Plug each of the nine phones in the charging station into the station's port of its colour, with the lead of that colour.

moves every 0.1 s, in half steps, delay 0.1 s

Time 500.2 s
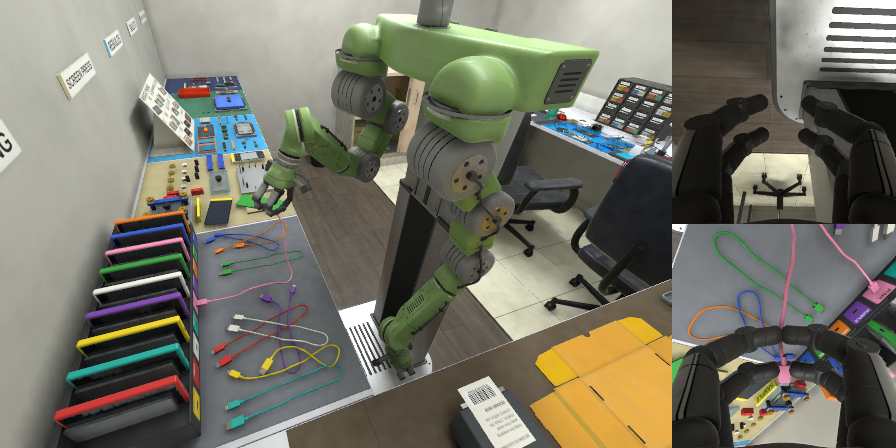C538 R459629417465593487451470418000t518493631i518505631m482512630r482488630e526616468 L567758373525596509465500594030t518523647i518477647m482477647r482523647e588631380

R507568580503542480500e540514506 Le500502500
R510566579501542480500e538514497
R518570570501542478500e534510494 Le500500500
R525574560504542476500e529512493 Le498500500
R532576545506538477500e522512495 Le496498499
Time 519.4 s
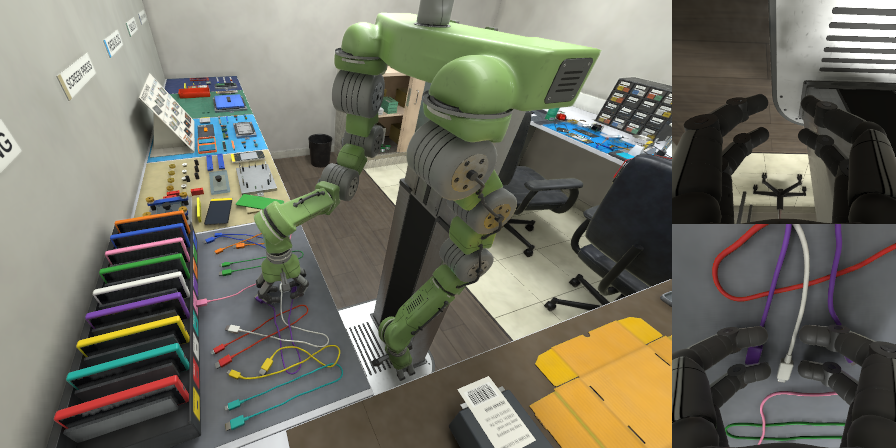C538 R472668375501600500405501467025t518479631i518520631m482520631r482479629e508618442 L567758373525596509465500594030t518523647i518477647m482477647r482523647e587631380

R502490500t500501500r500496503
R500482498500494502500
R496474493500482502500r500501500
R491470485502466500500r500504499
R484474482504446501500r500504498
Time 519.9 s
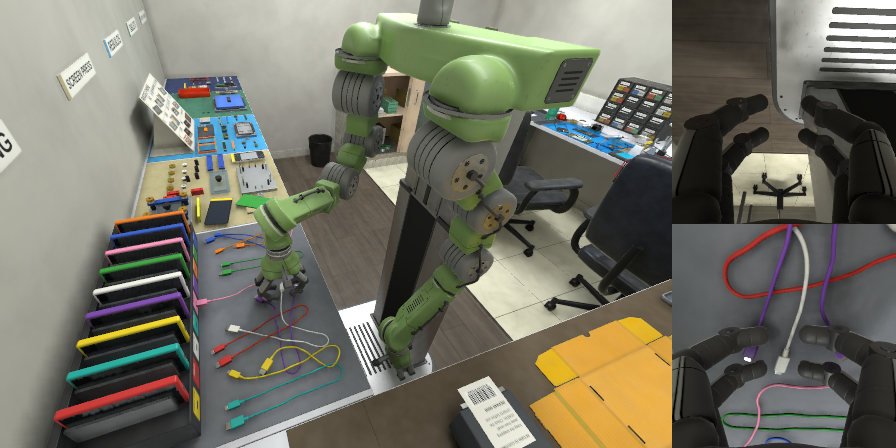C538 R471663374500600500409500459024t518480631i518520631m482520631r482476632e508617441 L567758373525596509465500594030t518523647i518477647m482477647r482523647e587631380

R480480481503432503500
R478484482503428503500
R479486485503438503500
R486490490501456502500
R493496496500474502500
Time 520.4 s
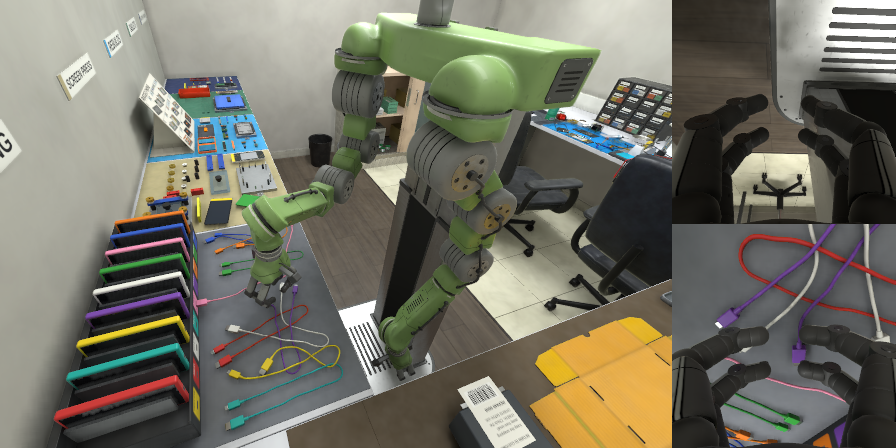C538 R466659369497600503446501416024t518480631i518520631m482520631r482480630e504615434 L567758373525596510465500594030t518523647i518477647m482477647r482523647e587631380

R496498499500488502500
hold
hold
R494514499500508500500e495512495 Le498500500
R486528497500514500500
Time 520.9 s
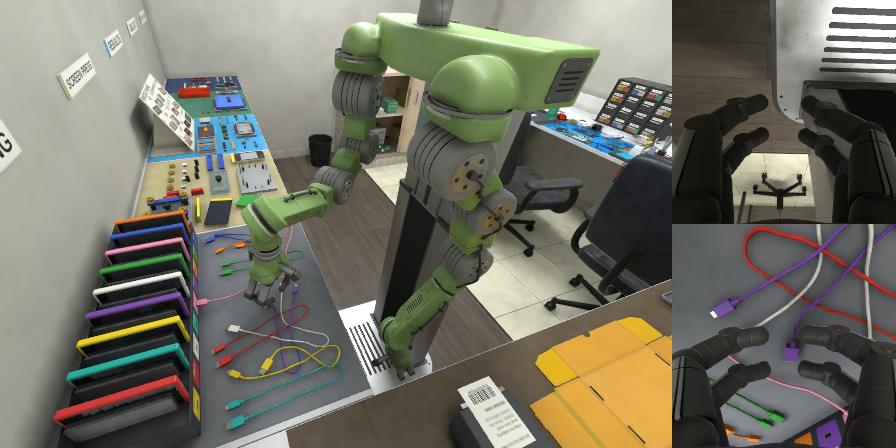C538 R465659369496600502453500412024t518480631i518520631m482520631r482480630e503615433 L567758373525596510465500594030t518523647i518477647m482477647r482523647e587631380

R483538496500516500500
R483542496498514500500
R490534498
R498520501
R500508502500500502500
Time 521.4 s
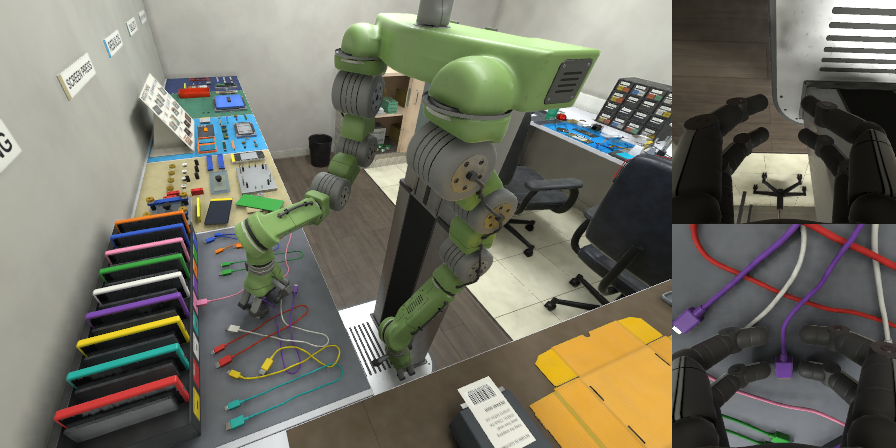C538 R462668367497600503444500417024t518480631i518520631m482520631r482480630e501619431 L567758373525596510465500594030t518523647i518477647m482477647r482523647e586631380

hold
hold
hold
Rt500499500
Rt500504500i500495500m500495500r500505500
R502500500
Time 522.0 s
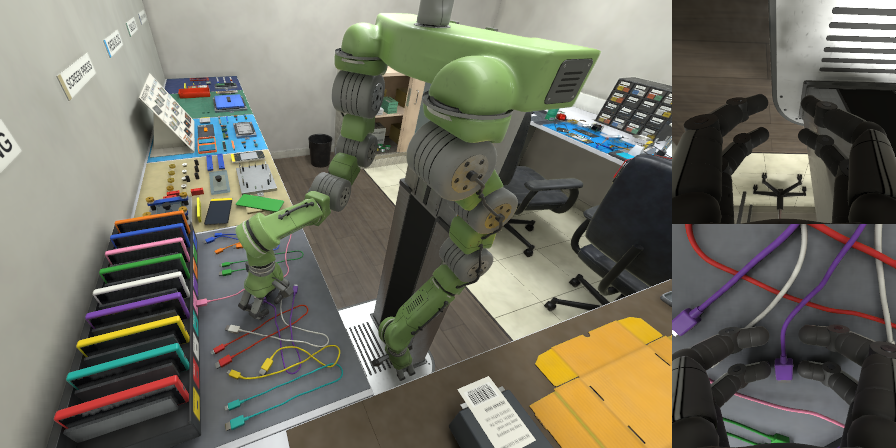C538 R462669367496600503444500417024t518480630i518520630m482520631r482480630e502620431 L567758373525596510465500594030t518523647i518477647m482477647r482523647e586631380

Rm500495500r500505500
Rt500503500i500495500m500495500r500505500
R500500502i500495500m500495500r500505500
Rt500503500i500495500m500500499r500500499
Rt500503500i500495500m500500499r500499499
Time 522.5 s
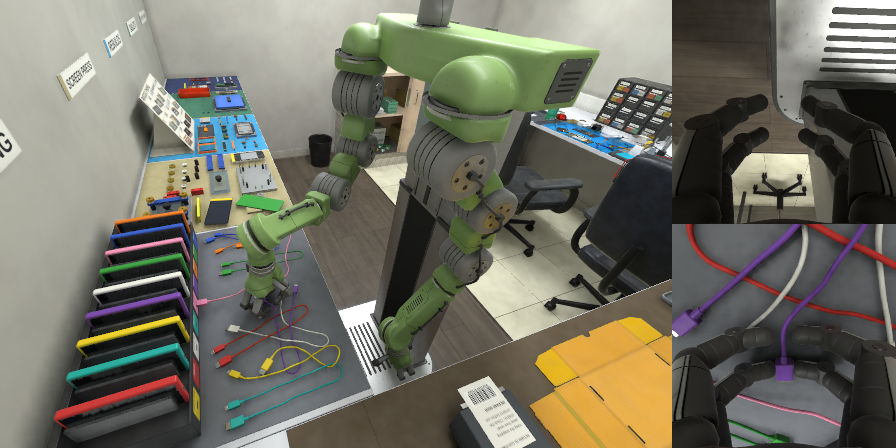C538 R462669367496600503444500417012t518485630i518514630m482515631r482485631e502620432 L567758373525596510465500594030t518523647i518477647m482477647r482523647e586631380

Rt500504500i500495500
Rt500504500i500495500
Rt500504500i500495500
Rt500503500i500495500
Rt500503500i500495500
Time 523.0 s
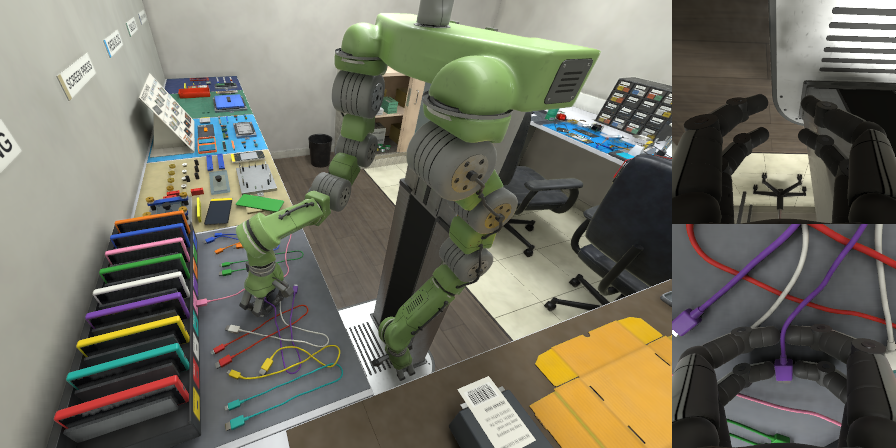C538 R462669367496600503444500417001t518490630i518507630m482515631r482484630e502620432 L567758373525596510465500594030t518523647i518477647m482477647r482523647e586631380

Rt500503500i500495500
Rt500504500i500495500
Rt500503497i500494496m500494497r500506497
Rt500510492i500484488m500484491r500516491
Rt500516487i500475479m500475484r500525484
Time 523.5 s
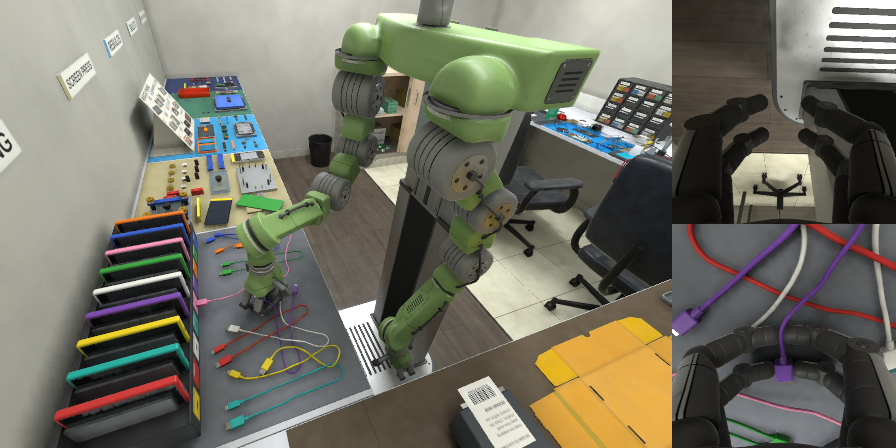C538 R462669367496600502444500417000t518491632i518505632m482515630r482484630e502620432 L567758373525596510465500594030t518523647i518477647m482477647r482523647e586631380

Rt500517487i500474478m500475482r500525483
Rt500515490i500477481
hold
hold
hold
